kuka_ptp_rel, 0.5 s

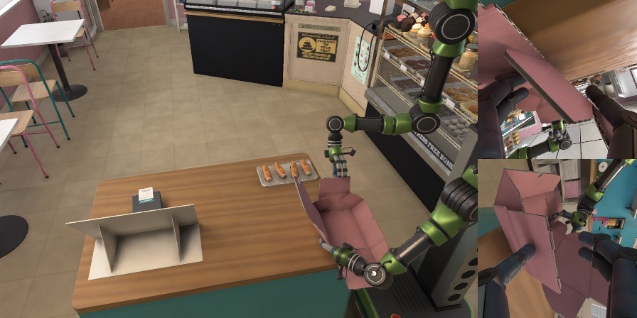R joints 20 -8 95 28 -93 -102, 411 -153 145, 13 92 -37, 5 37 93, 55, tips 0 -37 145, 12 35 146, -12 35 147. L joints 11 17 35 -83 66 -76, 514 89 40, -3 -85 -52, 91 -25 35, 75, tips 0 47 146, 12 -46 147, -12 -45 147. Torso joints 782. Base. Camera 943 877 1123, -9 -78 -62, -99 15 -4

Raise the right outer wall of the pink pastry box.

R: PTP_REL {A1 -15.51, A2 -0.18, A3 -0.28, A4 -3.31, A5 6.89, A6 12.20}
R: GRIP(53.8)
R: SET_thumb({thumb_x 0.0, thumb_y 0.9, thumb_z 0.1})
L: GRIP(81.4)
